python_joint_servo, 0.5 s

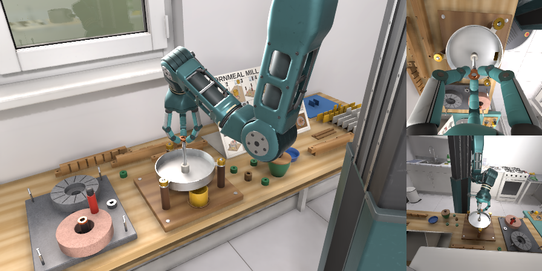R joints 30 1 119 -28 -90 -141, 342 -212 181, 0 0 -100, -23 97 0, 18, tips 0 -17 152, 14 8 152, -16 9 152. Torso joints 819. Base. Camera 140 552 633, 16 -85 -50, -98 -18 -2
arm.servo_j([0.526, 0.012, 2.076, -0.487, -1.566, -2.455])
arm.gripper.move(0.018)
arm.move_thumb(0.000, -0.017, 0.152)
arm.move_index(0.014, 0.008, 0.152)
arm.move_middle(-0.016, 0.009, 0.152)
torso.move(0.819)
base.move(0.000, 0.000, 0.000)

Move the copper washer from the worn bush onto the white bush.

arm.servo_j([0.530, -0.003, 2.034, -0.486, -1.514, -2.431])
arm.gripper.move(0.003)
arm.move_thumb(0.000, -0.009, 0.148)
arm.move_index(0.003, 0.002, 0.146)
arm.move_middle(-0.006, 0.003, 0.147)
